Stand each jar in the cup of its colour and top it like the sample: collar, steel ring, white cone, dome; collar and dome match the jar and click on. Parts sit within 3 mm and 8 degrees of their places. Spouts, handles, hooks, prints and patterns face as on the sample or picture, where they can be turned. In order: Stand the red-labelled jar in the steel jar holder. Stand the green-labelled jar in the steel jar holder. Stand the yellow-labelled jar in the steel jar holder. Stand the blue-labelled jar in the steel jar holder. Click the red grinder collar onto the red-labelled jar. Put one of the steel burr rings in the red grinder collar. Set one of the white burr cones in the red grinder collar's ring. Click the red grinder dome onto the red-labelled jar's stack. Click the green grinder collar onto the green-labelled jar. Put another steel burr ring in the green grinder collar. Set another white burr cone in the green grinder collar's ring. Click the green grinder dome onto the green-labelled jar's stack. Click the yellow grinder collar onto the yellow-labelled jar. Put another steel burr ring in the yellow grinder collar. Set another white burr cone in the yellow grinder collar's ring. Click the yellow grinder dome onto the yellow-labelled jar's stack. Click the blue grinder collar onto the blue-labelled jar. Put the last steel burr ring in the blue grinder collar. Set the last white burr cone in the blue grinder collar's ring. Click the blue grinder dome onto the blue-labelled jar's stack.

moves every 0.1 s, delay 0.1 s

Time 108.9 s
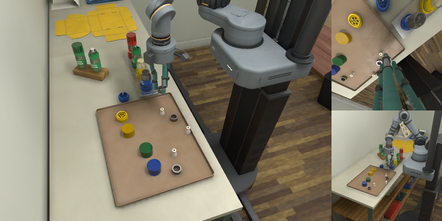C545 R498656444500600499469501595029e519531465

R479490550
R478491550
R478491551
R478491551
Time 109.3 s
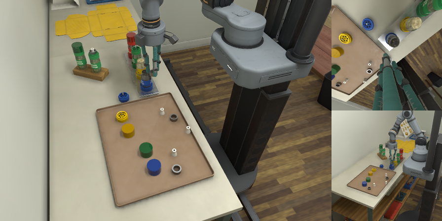C545 R488652468500600499469501595029e518529484

R479491551
R478491551
R478492550
R478493551501500500500e497508527
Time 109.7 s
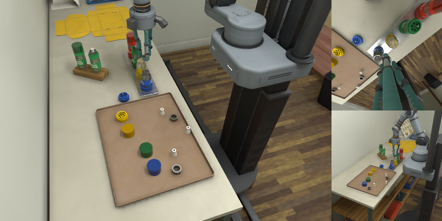C545 R480648487500600499469501595029e517529493

R479495550
R481498547
R482502541
R487506529
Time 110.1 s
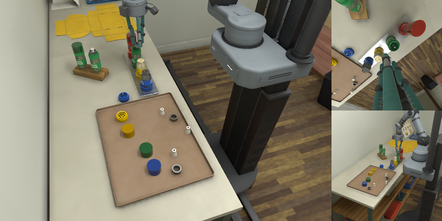C545 R471646509500600499469501595029e514533505

R492508516
R497505507
hold
R500500499
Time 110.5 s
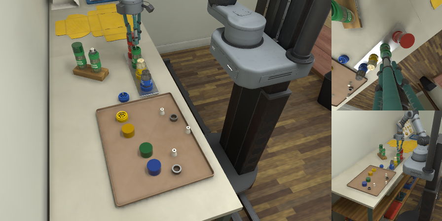C545 R467649518500600500469500595029e511536509

hold
hold
R499504499
R499508499
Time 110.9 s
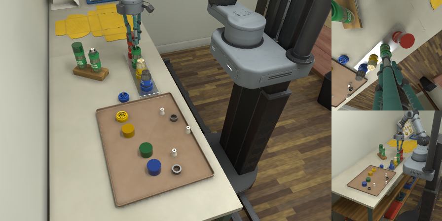C545 R467649517500600500469500595029e511536509

R499510499
R500510499
R500511500
R500511500
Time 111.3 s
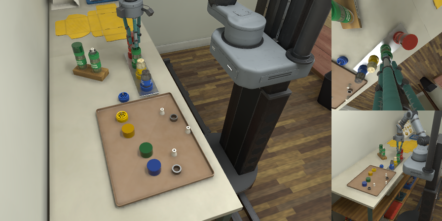C545 R467653517500600500469500595029e509538509

R501509500
R500507500
hold
hold
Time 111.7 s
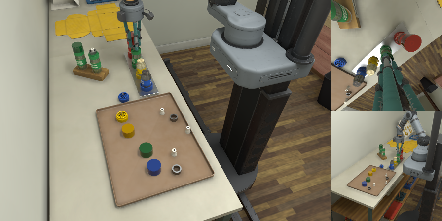C545 R467657517500600500469500595029e507540510

hold
R500501500500500500510
R500501500500500500509
hold
hold
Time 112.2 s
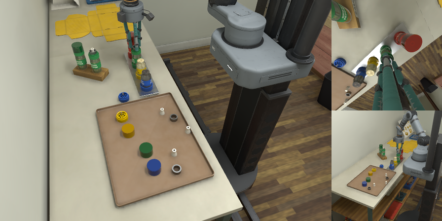C545 R467657517500600500469500595035e507540510

R500493500
R501482499
R504475490
R510474474
